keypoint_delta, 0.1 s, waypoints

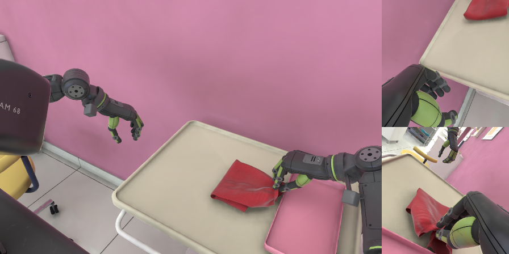R 236 532 482, -29 94 19, -79 -35 50, 0, tips 15 37 125, 22 51 126, 4 48 126, -13 47 122, -28 49 110. L -192 518 660, 0 100 0, -92 0 -39, 34, tips 15 -22 125, 21 -71 125, 4 -71 125, -12 -72 122, -28 -74 109. Base. Camera 1381, 1 58 81, 100 -1 0

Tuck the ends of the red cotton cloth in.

R523520485501501498501501498t501514495i499492497m500495498r500501500l500500500 L500500500504500502495500499t500500499i500501500m500500500r500500500l500501500 B500499500
